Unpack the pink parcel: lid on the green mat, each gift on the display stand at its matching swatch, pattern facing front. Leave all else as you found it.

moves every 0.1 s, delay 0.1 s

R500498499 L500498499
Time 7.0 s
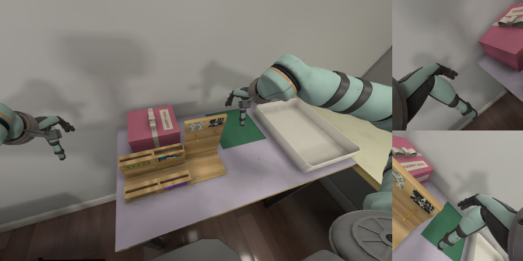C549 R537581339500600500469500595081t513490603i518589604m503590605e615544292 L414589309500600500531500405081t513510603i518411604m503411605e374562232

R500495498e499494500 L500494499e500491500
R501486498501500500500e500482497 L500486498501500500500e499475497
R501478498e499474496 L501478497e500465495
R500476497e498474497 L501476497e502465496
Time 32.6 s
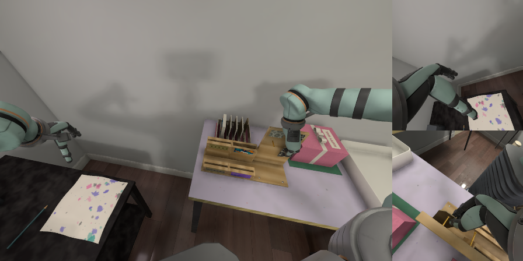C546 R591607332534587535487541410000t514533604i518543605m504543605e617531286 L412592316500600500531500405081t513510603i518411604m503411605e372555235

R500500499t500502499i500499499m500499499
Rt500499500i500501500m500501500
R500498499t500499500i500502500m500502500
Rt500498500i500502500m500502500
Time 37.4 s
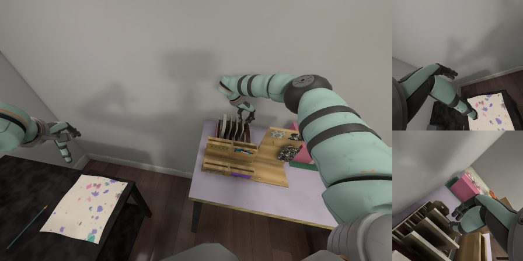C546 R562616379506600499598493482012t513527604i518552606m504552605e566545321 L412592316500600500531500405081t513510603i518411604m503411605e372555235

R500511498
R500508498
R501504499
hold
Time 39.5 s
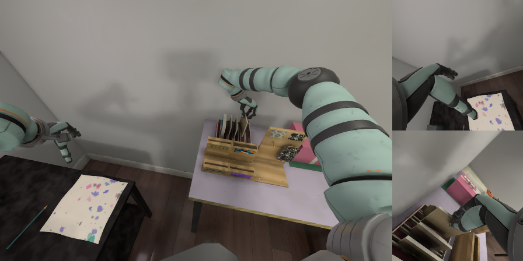C546 R562607378507600499597493477000t512531605i518542605m504545605e566541321 L412592315500600500531500405081t513510603i518411604m503411605e372555235

R495465481501517499500
R493474478501518499500
R491482477501518499500
R488489477500518499500
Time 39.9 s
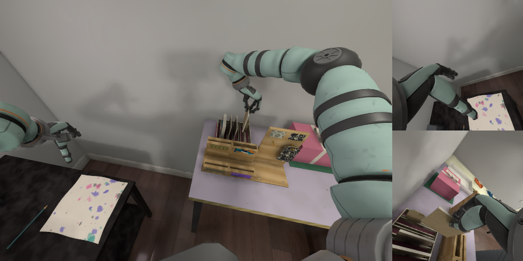C546 R559594371508600500588493453000t512531605i518542605m504545605e567530319 L412592316500600500531500405081t513510603i518411604m503411605e372555235

R486494479500519499500
R483497481501519499500
R481498482501519499500
R480499483500518499500
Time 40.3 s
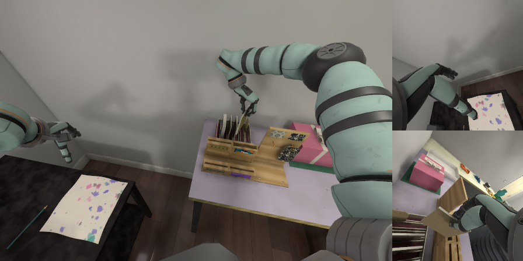C546 R552591362509600499571493430000t512531605i518542605m504545605e567528318 L412592316500600500531500405081t513510603i518411604m503411605e372555235

R479498485500518499500
R477497487501518499500t504514495i499495497m500496498
R477495488501518499500
R478494489500518499500e489503501
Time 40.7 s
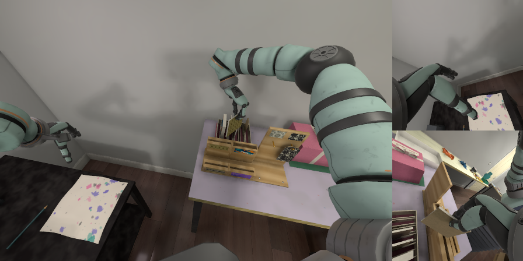C546 R543591356511599498550493413000t512531605i517542605m503545604e564530319 L412592316500600500531500405081t513510603i518411604m503411605e372555235

R479494489500518500500e489501502
R481494490500518499500e493502500
R484495491500518499500e496506502
R487498491500518499500
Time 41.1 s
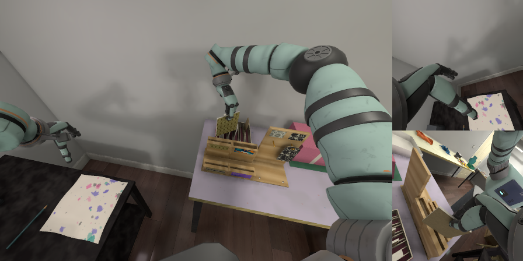C546 R534588352512599495524492403000t512531605i517542605m503545604e562530320 L412591315500600500531500405081t513510603i518411604m503411605e373555235

R490502492500518499500
R492505493500518499500
R495508495500518499500
R497511497500516499500
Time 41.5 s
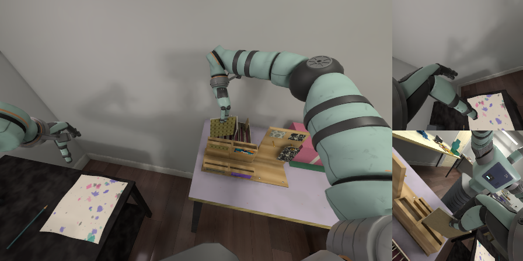C546 R529590350512599492497492400000t512531605i517542605m503545604e564535320 L412592316500600500531500405081t513510603i518411604m503411605e372555235

R499513498500512499500
R500510498500507500500
hold
hold
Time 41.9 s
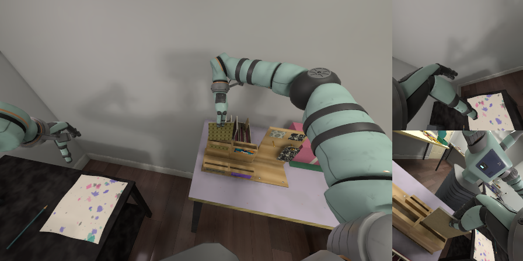C546 R528595349511599490481492402000t512531605i517542605m503545604e568541321 L412592316500600500531500405081t513510603i518411604m503411605e372555235

hold
hold
hold
R501501498502503499500
R502502497503506498500
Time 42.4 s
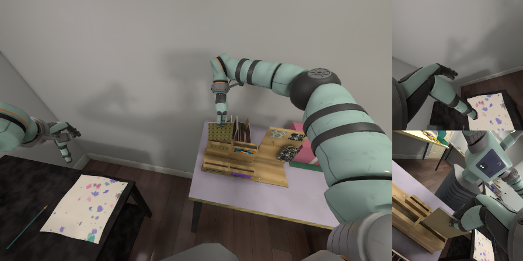C546 R528596349511599490481492402000t512531605i517542605m503545604e568541321 L412592316500600500531500405081t513510603i518411604m503411605e372555235

R502502497503507498500
R502502497503507499500
R501504498
R501506498
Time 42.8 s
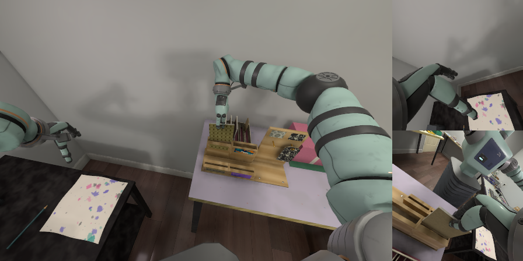C546 R529597349513599493471497404000t512531605i517542605m503545604e572543320 L412592316500600500531500405081t513510603i518411604m503411605e372555235

R501504499
Ri500496498
R500499498
hold
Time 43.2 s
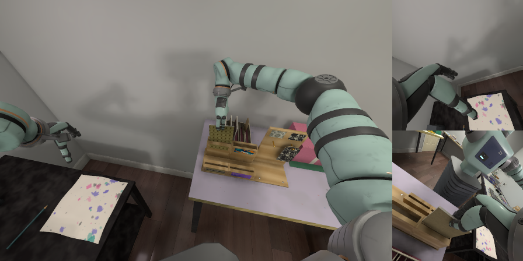C546 R529599349513599493471497404000t512531605i517542605m503545604e572544320 L412592316500600500531500405081t513510603i518411604m503411605e372555235

hold
hold
R500500499500500501500
R500501499501500503500
R502502498501500505500
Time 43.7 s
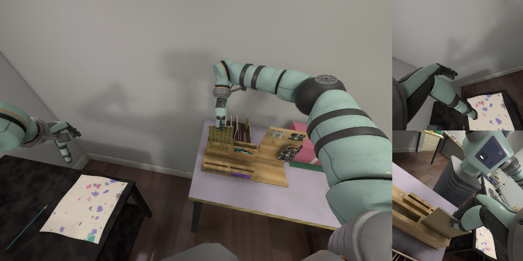C546 R529600349512599493471497404000t512531605i517542605m503545604e572545320 L412592316500600500531500405081t513510603i518411604m503411605e372555235

R505503498501500506500
R507506498501500507500
R507509497501500506500
R505506498501500504500
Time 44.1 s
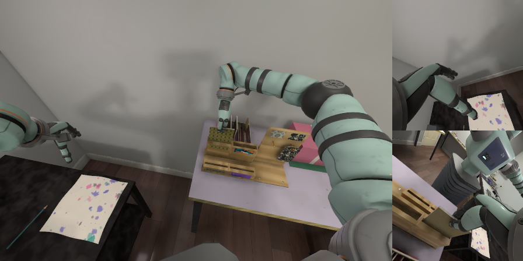C546 R530602349503600495471496404000t512531605i517542605m503545604e577547319 L412592316500600500531500405081t513510603i518411604m503411605e372555235

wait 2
Rt503511497i500497499m500498499
R501499499t501504499i500499500m500499500
R501498499t500499500i500501500m500501500
R501497499t500499500m500501500
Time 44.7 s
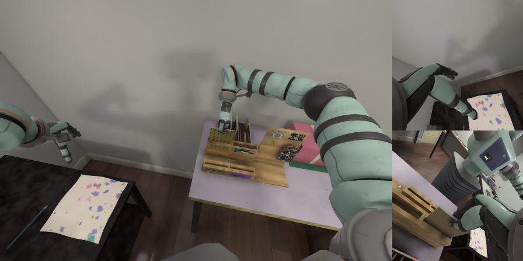C546 R531603349500600496471496404001t512530605i517543606m503545604e579548318 L412592316500600500531500405081t513510603i518411604m503411605e372555235

R500492498t500498500i500502501m500502500
R500486498t500498500i500504501m500503500
R501486499500497500500t501496499i500509500m500506500
R501489499500493500500t501496499i500515500
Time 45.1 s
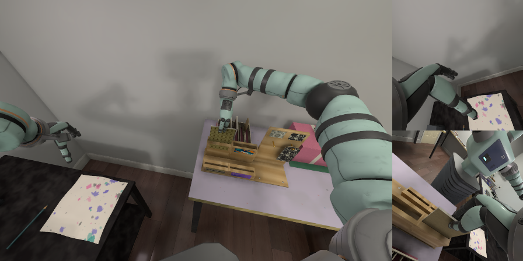C546 R531600348500600496471496404005t511527605i517543606m503547604e579546318 L412592316500600500531500405081t513510603i518411604m503411605e372555235

R502492501500487500500t501498500i500512501m500504501
R503494503500483500500t501500500i500505500
R504495505500482500500i500499499
R506496506500482500500
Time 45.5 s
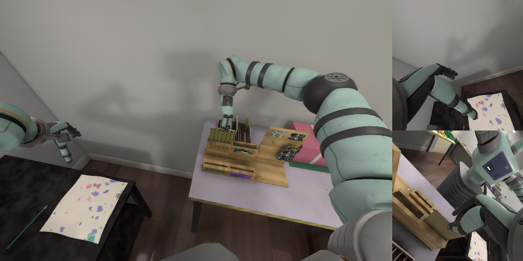C546 R532597350501600496489496401017t512524605i517556607m503552605e575542319 L412592316500600500531500405081t513510603i518411604m503411605e372555235

R507497507500482500500t500501500
R508499508500482500500
R509500509500482500500
R509501509500482500500
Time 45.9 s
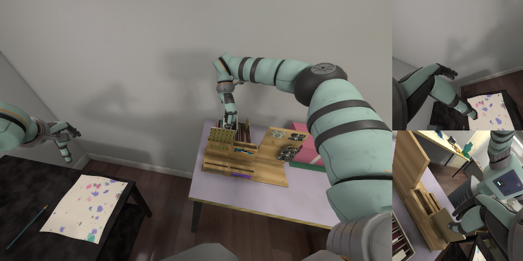C546 R535597353502600495516495401015t513525605i517553605m503552605e568538320 L412592316500600500531500405081t513510603i518411604m503411605e372555235

R509503509500482500500
R509504509500482500500
R510505510501481500500
R510506510501481500500
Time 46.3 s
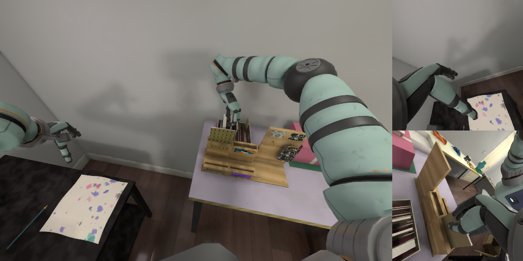C546 R539599358503600495542494410014t513526605i517553605m503552605e561536321 L412592316500600500531500405081t513510603i518411604m503411605e372555235

R510507510500482499500
R510508511500482499500
R510508511500482500500
R511509511500482500500
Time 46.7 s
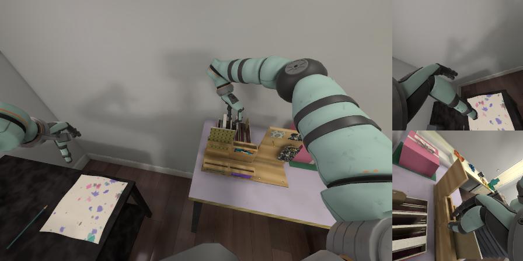C546 R543602363504600496566494425014t513526605i517553605m503552605e557537321 L412592316500600500531500405081t513510603i518411604m503411605e372555235

R512510512500482500500
R512510513500482500500
R511509513501482500500
R512509514501482500500
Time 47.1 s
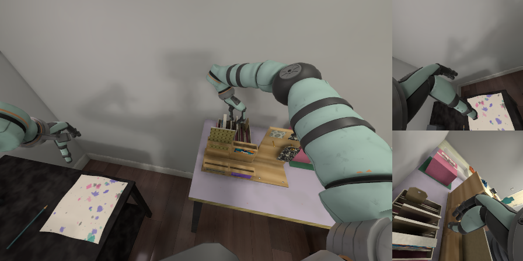C546 R548607369505600496584494446014t513526605i517553605m503552605e557539322 L412592316500600500531500405081t513510603i518411604m503411605e372555235

R513510515500482500500
R512509515500483500500
R511507514501485500500
R509506511501488500500
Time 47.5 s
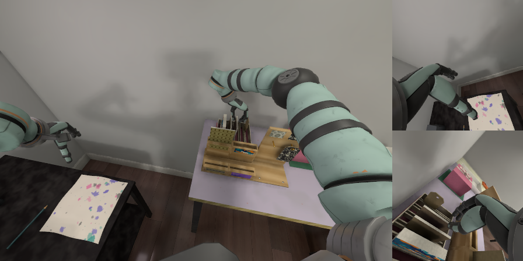C546 R553612377506600498595494471014t513526605i517553605m503552605e558542322 L412592316500600500531500405081t513510603i518411604m503411605e372555235

R505503505501493500500
hold
R501498499
R501498499500500500500
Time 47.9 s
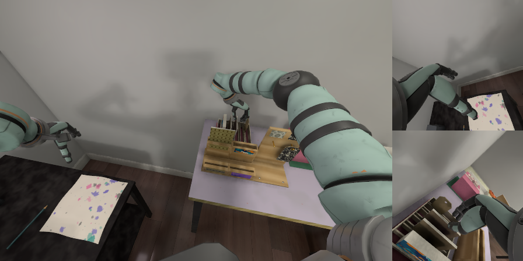C546 R555614380506600499598494482014t513526605i517553605m503552605e559543322 L412592315500600500531500405081t513510603i518411604m503411605e372555235

hold
hold
R500503499
R500508500
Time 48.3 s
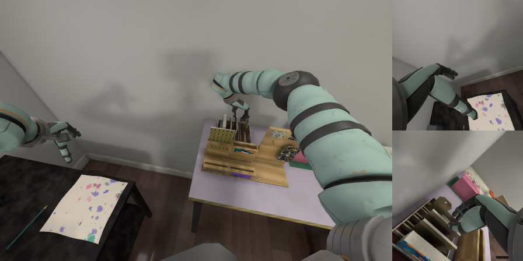C546 R555614380506600499598494482014t513526605i517553605m503552605e559543322 L412592316500600500531500405081t513510603i518411604m503411605e372555235

R500511500
R500511499
R501510499
R501509498
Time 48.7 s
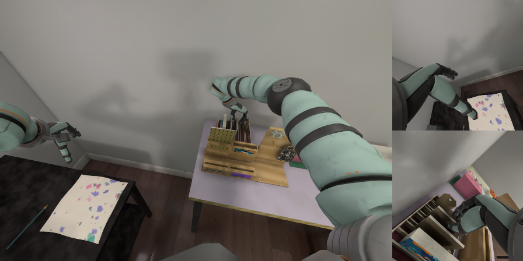C546 R555619381506600499598494482014t513526605i517553605m503552605e557547322 L412592316500600500531500405081t513510603i518411604m503411605e372555235

R501504498
R501500498
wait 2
Rt500503500i501498500m500497500
Rt500505500i501496500m500495500
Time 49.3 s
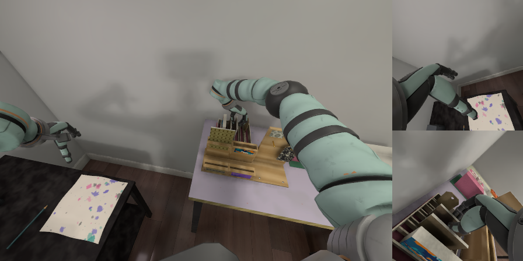C546 R555622381506600499598494482014t513526605i517553605m503552605e557549322 L412592316500600500531500405081t513510603i518411604m503411605e372555235

Rt500505500i500496500m500495500
Rt500505500i500495500m500495500
Rt500505500i500495500m500495500
Rt500505500i500495500m500495500
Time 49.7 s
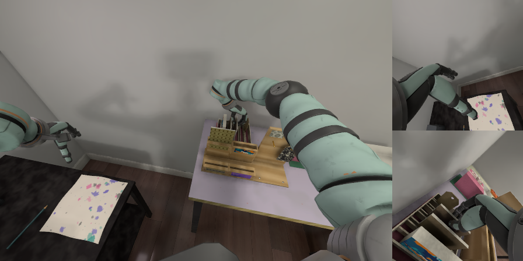C546 R555622381506600499598494482005t513531605i518549605m503547605e557549322 L412592316500600500531500405081t513510603i518411604m503411605e372555235

Rt500500499i500495500m500499500
Rt500503499i500498500m500498499
Rt500508497i500497498m501497498
Rt501514496i499495497m501495498
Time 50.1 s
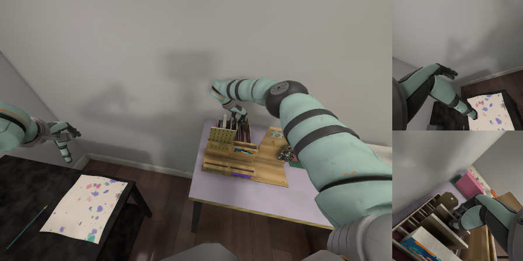C546 R555621381506600499598494482002t513530605i518545606m503546606e557549322 L412592316500600500531500405081t513510603i518411604m503411605e372555235

R500497499t501515495i499493497m501495498
R500491499
R501483498m500494497
R501474498500501499500
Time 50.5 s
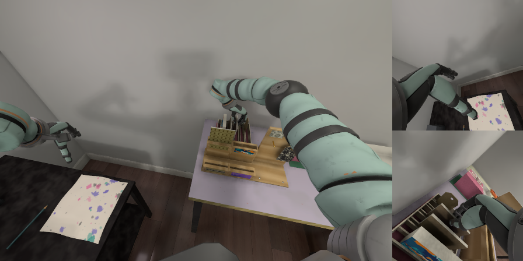C546 R555620381506600499598494482000t513533605i518546605m504546606e557548322 L412592315500600500531500405081t513510603i518411604m503411605e372555235

R501468497500504499500
R503467492501510500500
R505469485501515500500
R507472478501517499500
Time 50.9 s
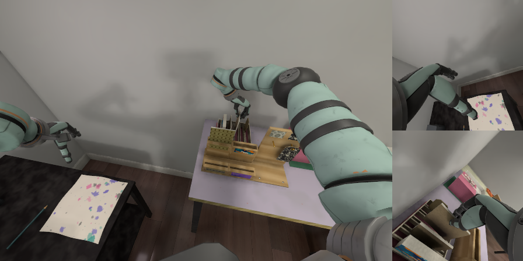C546 R556608379507600499597493475000t513533605i518546605m504545606e558540322 L412592315500600500531500405081t513510603i518411604m503411605e373555235

R507475472501518499500e519482494
R506477467501519499500
R505480465501518499500
R502483465501518499500
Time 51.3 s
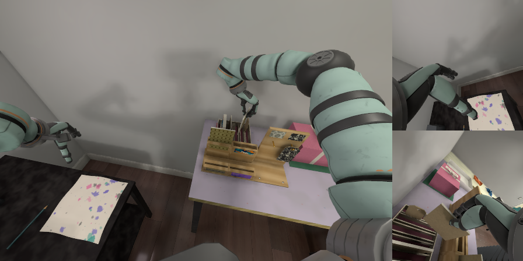C546 R558598368508600500586493450000t513533605i518546605m504545606e567530319 L412592316500600500531500405081t513510603i518411604m503411605e372555235

R497485465500518500500
R492487466500519499500
R489489468500519499500
R484492470500518499500
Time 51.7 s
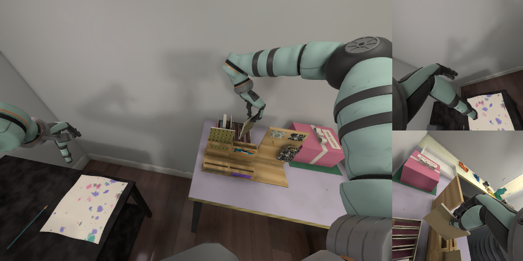C546 R557591354509600500570493429000t513533605i518546605m504545606e576525315 L412592316500600500531500405081t513510603i518411604m503411605e372555235

R480494472500518499500
R476497475500518499500
R474501477500519499500
R472505480500519499500
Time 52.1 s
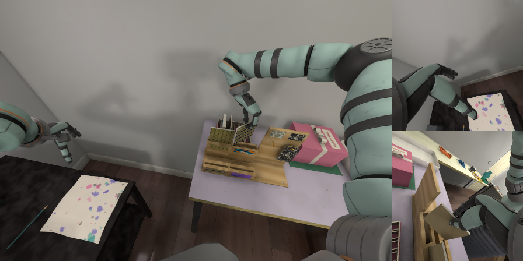C546 R548589342511599498548493413000t513533605i518546605m504545606e579526314 L412592316500600500531500405081t513510603i518411604m503411605e372555235

R470508482499518499500
R471511483499518499500
R472515485500518499500
R475519488500518499500
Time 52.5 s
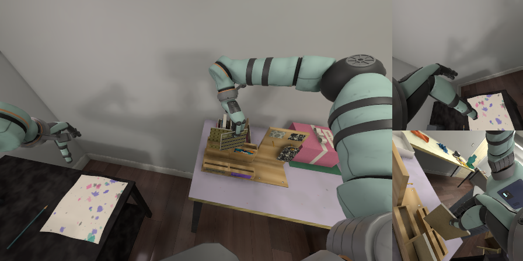C546 R536592335512599495523492403000t513533605i518546605m504545606e579534317 L412592316500600500531500405081t513510603i518411604m503411605e372555235

R479521490500519500500
R484524492500519500500
R488525493500517499500
R494522496500513499500
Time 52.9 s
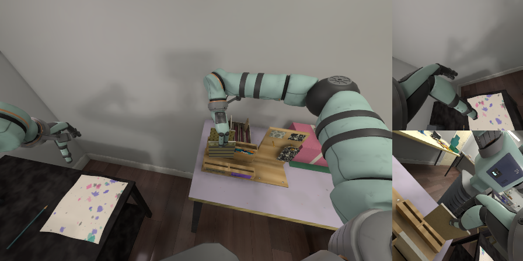C546 R527602331512599492495492400000t513533605i518546605m504545606e578546319 L412592316500600500531500405081t513510603i518411604m503411605e372555235

R498517498500509500500
R499509499
R500502499
hold
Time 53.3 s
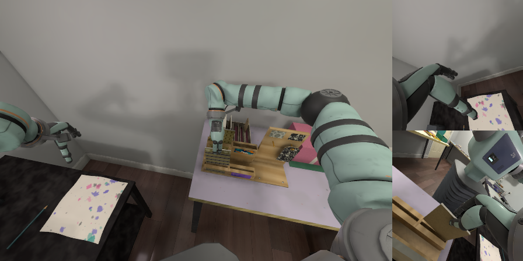C546 R525610330512599490481492402000t513533605i518546605m504545606e579552318 L412592316500600500531500405081t513510603i518411604m503411605e372555235

hold
hold
R501501499500497501500
R502504500500495501500
R501506500
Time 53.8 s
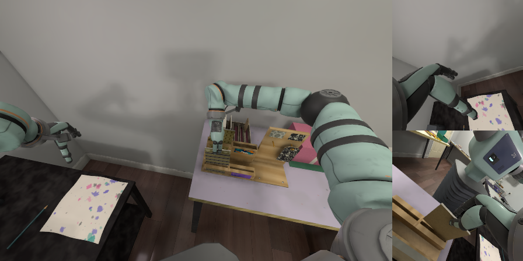C546 R525610330512599490483492402000t513533605i518546605m504545606e579552318 L412592316500600500531500405081t513510603i518411604m503411605e372555235

R500506499
R501504499
hold
hold
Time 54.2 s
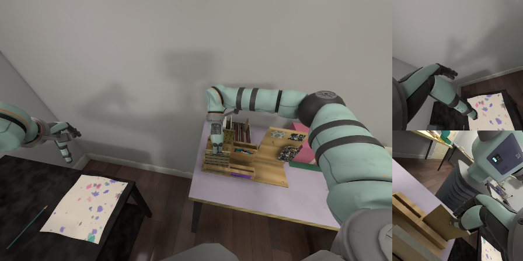C546 R525613330512599490486492401000t513533605i518546605m504545606e578553319 L412592316500600500531500405081t513510603i518411604m503411605e372555235

hold
R499499499501499502500
R499501499501499504500
R502502498501500505500
R505503498501501506500
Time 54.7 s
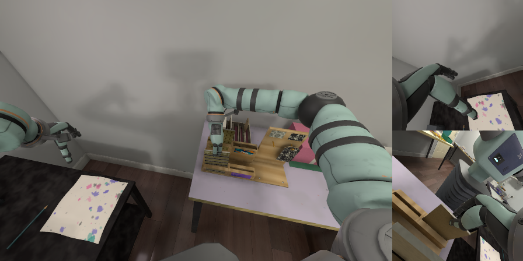C546 R525614330509599491487492401000t513533605i518546605m504545606e579554318 L412592316500600500531500405081t513510603i518411604m503411605e372555235

R507507498501500507500
R508509497501500506500
R505505498501500504500
hold
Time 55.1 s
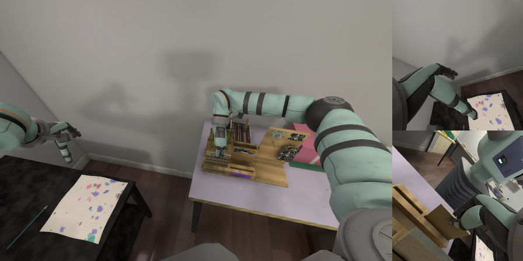C546 R527617330500600493487493401000t513533605i518546605m504545606e584556316 L412592316500600500531500405081t513510603i518411604m503411605e372555235

hold
Rt501509497i500494497m500496498
Rt500503499i500498499m500499499
R501498499t500499500i500501500m500501500
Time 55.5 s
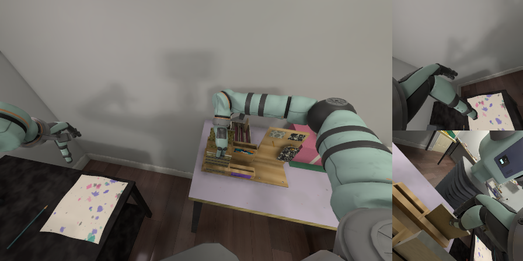C546 R527618330498600493487493401000t513533605i518546605m504545606e585556316 L412592316500600500531500405081t513510603i518411604m503411605e372555235

R501496499t500499500i500501500m500501500
R500491499t500498500i500502500m500502500
R500485499500499500500t500498500i500503500m500503500
R500482499500495499500t500495500i500506500m500506500
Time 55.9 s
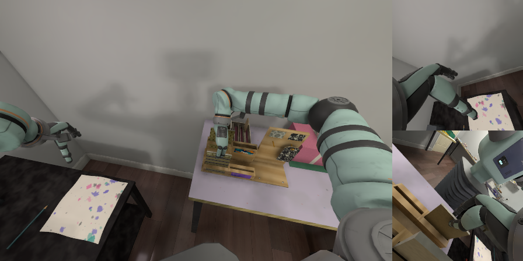C546 R527615330498600493487493401004t513530605i518548605m504547606e585555316 L412592316500600500531500405081t513510603i518411604m503411605e372555235

R500480500500489498500i500505500
R501479502500485498500
R502479505500483497500
R503480509500482497500
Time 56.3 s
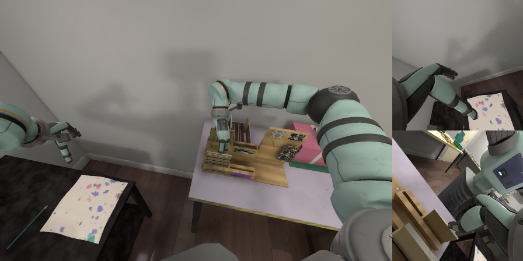C546 R528607331502600493505493400014t513526605i518553605m504553606e582549318 L412592316500600500531500405081t513510603i518411604m503411605e372555235

R504480512501482497500m500500499
R506480514501482497500
R507482516501482498500
R508485519501482498500
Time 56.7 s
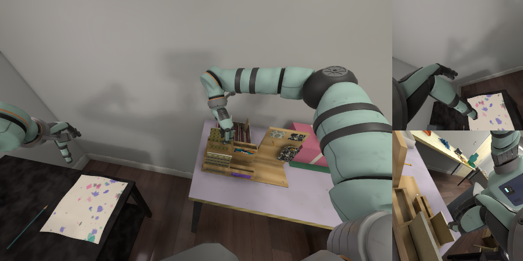C546 R530599337508600495531493405014t513526605i518553605m504553605e574539319 L412592316500600500531500405081t513510603i518411604m503411605e372555235

R508489521501482497500
R509492522502482497500
R510495523502482498500
R510499524502482498500
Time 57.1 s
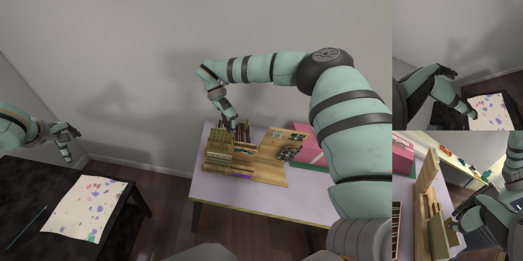C546 R534595347512599499555493417014t513526605i518553605m504553605e565531319 L412592316500600500531500405081t513510603i518411604m503411605e373555235

R510502524503481498500
R511505524503481498500
R512509524502482498500
R512513525503482499500
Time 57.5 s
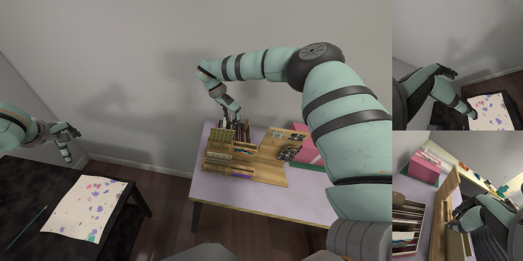C546 R538597358514599506576493435014t513526605i518553605m504553605e559529320 L412592316500600500531500405081t513510603i518411604m503411605e373555235

R512516525503481499500
R512518525503481499500
R512520526503482499500
R513523526503483500500
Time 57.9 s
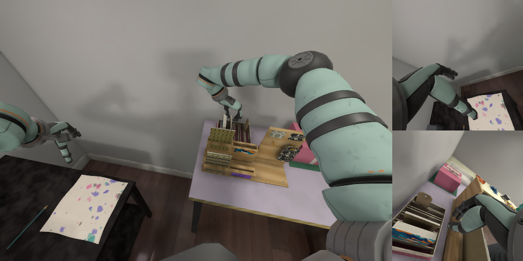C546 R543604370514598512591493458014t513526605i518553605m504553605e557533321 L412592316500600500531500405081t513510603i518411604m503411605e373555235

R512523525503483500500
R510519520503487500500
R507513513502491500500
R504507506
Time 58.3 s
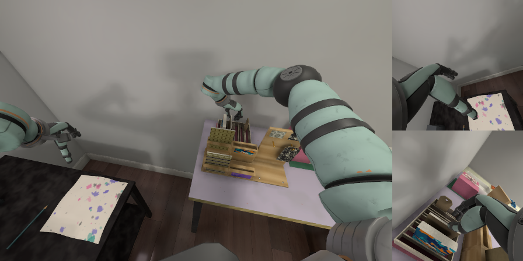C546 R548613380511598518597493478014t513526605i518553605m504553605e557540322 L412592316500600500531500405081t513510603i518411604m503411605e372555235

hold
hold
hold
hold
R500504498501500501500
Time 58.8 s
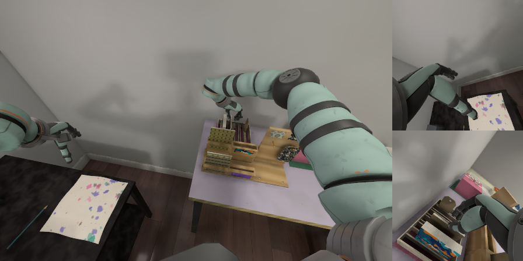C546 R548614382511598519598493481014t513526605i518553605m504553605e558542322 L412592316500600500531500405081t513510603i518411604m503411605e373555235

R500509497
R500512497
R500513498
R501512499
